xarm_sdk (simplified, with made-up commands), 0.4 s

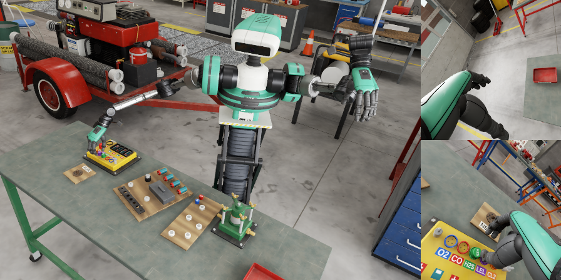R 173 -764 93, 0 0 -100, 84 -54 0, 31, tips 16 24 125, 24 71 126, 7 71 125, -10 40 66, -21 39 59. L 537 287 643, 0 0 -100, -99 -12 0, 96, tips 15 12 123, 21 -106 124, 4 -106 125, -13 -107 122, -28 -104 102. Base. Camera 1498 -176 1103, -83 0 -55, -5 100 7
right.set_servo_cartesian([172.8, -763.7, 93.2, -180.0, 0.2, 57.3])
right.set_gripper_position(278)
right.move_thumb(15.6, 24.3, 124.5)
right.move_index(23.8, 70.7, 125.5)
right.move_middle(6.5, 70.6, 125.0)
right.move_ring(-9.9, 40.4, 66.3)
right.move_little(-21.1, 39.2, 59.1)
left.set_servo_cartesian([537.3, 286.6, 643.1, 179.9, 0.0, -83.0])
left.set_gripper_position(850)
left.move_thumb(15.1, 12.0, 123.1)
left.move_index(21.1, -105.7, 124.2)
left.move_middle(4.0, -106.2, 125.3)
left.move_ring(-12.5, -106.9, 121.5)
left.move_little(-28.1, -104.4, 102.2)
base.move(0.0, 0.0, 0.0)

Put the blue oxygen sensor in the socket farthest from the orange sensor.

right.set_servo_cartesian([211.1, -676.4, 101.4, -179.9, 0.0, 50.5])
right.set_gripper_position(293)
right.move_thumb(14.8, 23.2, 124.7)
right.move_index(23.8, 71.1, 124.8)
right.move_middle(6.8, 70.6, 125.0)
right.move_ring(-10.0, 40.0, 65.8)
right.move_little(-21.7, 39.3, 58.8)
left.set_servo_cartesian([537.2, 287.6, 643.3, 179.9, -0.1, -83.0])
base.move(-0.1, 0.3, 0.0)
